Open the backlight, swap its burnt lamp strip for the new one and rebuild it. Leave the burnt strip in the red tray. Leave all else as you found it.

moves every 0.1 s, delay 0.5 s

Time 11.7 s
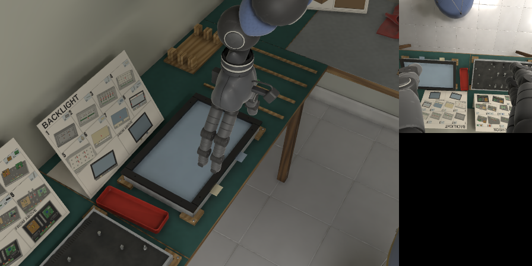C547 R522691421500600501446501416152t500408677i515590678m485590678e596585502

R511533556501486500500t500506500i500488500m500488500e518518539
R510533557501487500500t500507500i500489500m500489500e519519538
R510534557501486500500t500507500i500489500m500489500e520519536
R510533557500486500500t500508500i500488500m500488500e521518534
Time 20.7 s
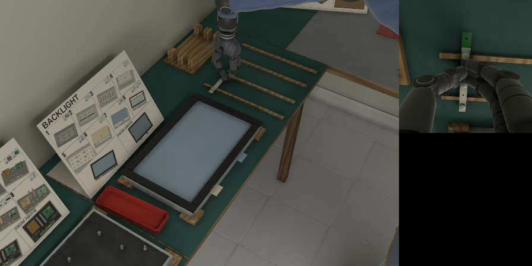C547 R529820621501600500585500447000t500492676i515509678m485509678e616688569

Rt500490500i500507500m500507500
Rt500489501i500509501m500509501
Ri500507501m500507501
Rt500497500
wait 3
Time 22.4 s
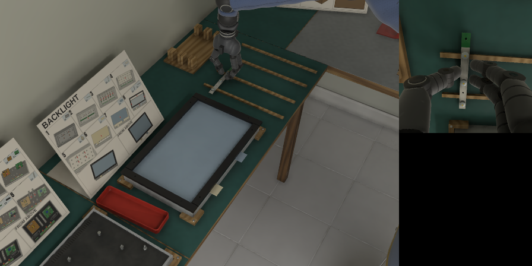C547 R529817621501600500585500447013t500482676i515517678m485517678e617686570

R500493499
hold
hold
R501495493500505500500t500495500i500504500m500504500
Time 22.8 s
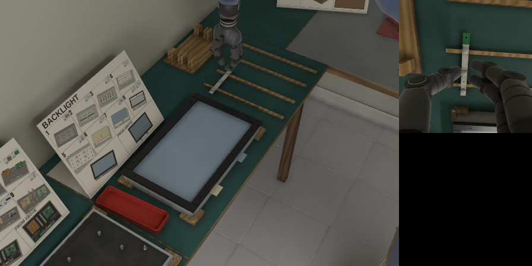C547 R529805621500600501585500447013t500482676i515517678m485517678e621678571

R501493486500510500500t500490500i500510500m500510500
R501494478499516500500i500509500m500509500
R501498472499521500500
R501499467499526500500
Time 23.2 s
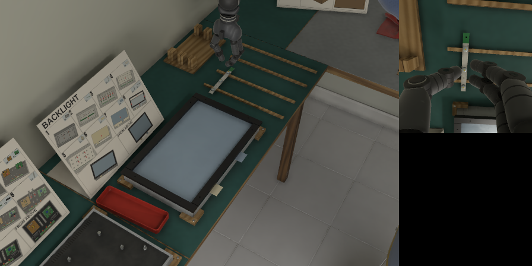C547 R529801621501600500585500447013t500482676i515517678m485517678e621676571

R500499463498529500500e508508504
R500499461498530500500e507508504
R500499462498530500500
R500498462497530500500
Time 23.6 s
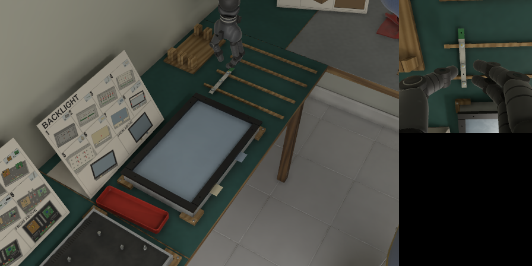C547 R529800617500600500577500436029t500473676i515525678m485525678e623676573

R501500462497530499500
R501498463498530499500
R501499462498529500500
R501499461498530500500
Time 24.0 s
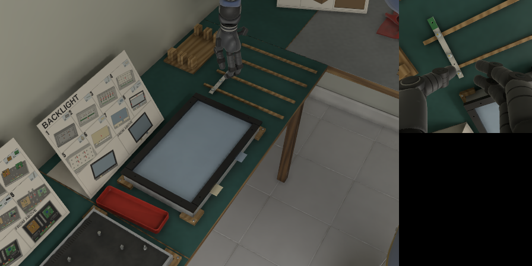C547 R529800603500600499546499411033t500472676i515527678m485527678e629677575

R501499462498530500500
R500500465498528500500e498494500
R500500469498524500500e496491500
R500505477498517500500
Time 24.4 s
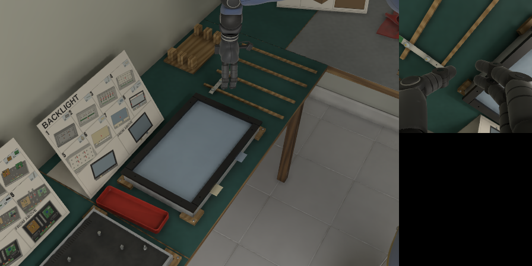C547 R529800587499600497504497400033t500472676i515527678m485527678e633681577

R501512485498511500500
R501510494499505500500
hold
hold
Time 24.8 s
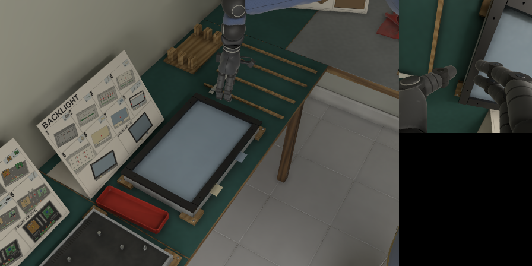C547 R529800572497600496463495407033t500472676i515527678m485527678e636684578

hold
hold
R501506498
R501514498
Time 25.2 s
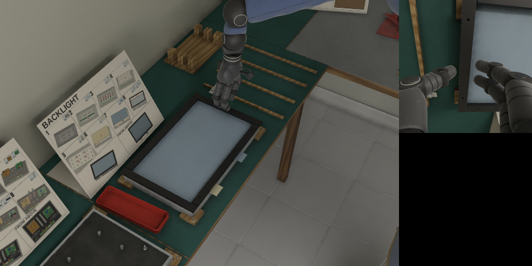C547 R529804566496600495447494416033t500472676i515527678m485527678e636685577

R501518498
R500514498500500500500
R501508498
hold
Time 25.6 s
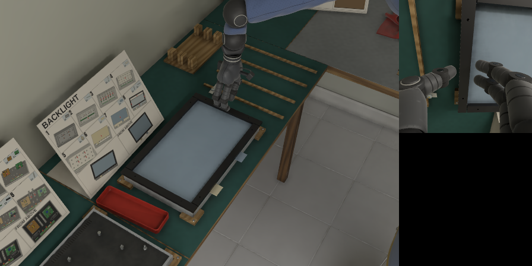C547 R529804566496600495447493416033t500472676i515527678m485527678e636685578

hold
hold
Rt500504500i500495500m500495500
hold
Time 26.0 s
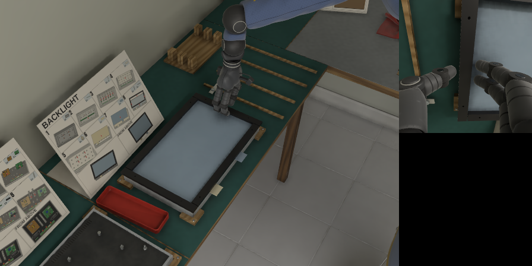C547 R529811566497600494447493416033t500472676i515527678m485527678e635689577

Rt500504500i500495500m500495500
Rt500504500i500495500m500495500
Rt500504500i500495500m500495500
Rt500504500i500499500m500499500
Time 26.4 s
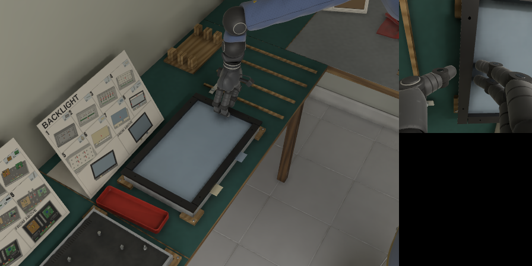C547 R529811566497600494447493416032t500472676i515527678m485527678e635689577

Rt500505498i500495498m500495498
Rt500517493i500486495m500486495
Rt500527487i500477490m500477490
Rt500529485i500475489m500475489
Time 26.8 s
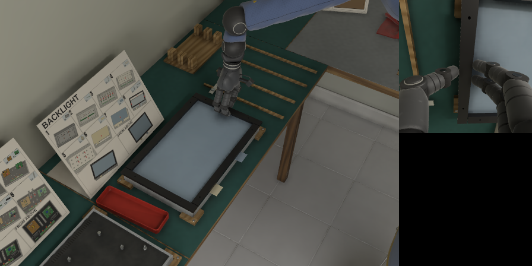C547 R529811566496600494447493416022t500477676i515522678m485522678e635689577

Rt500529485i500475489m500475489
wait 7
R500497499
R500496499
R500493499
R500491499
R500492499
R500496498
hold
hold
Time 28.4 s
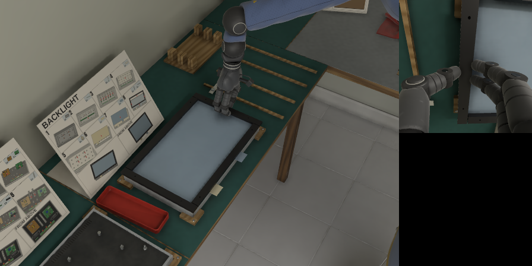C547 R529811566497600494447493416017t500480675i515520678m485520678e635689577

hold
R501494499
R501488499500499500500
R502479500500498500500
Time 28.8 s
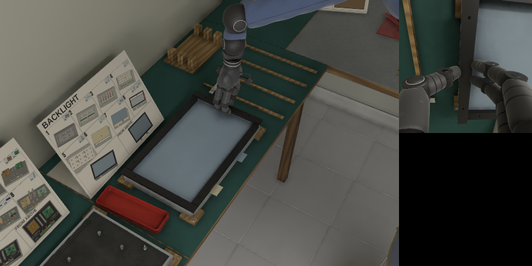C547 R529809566496600494447493416017t500480675i515520678m485520678e635688577

R506474501500496500500
R514479506500491499500
R522488511500485499500e514489504
R527496514500482500500e519491506
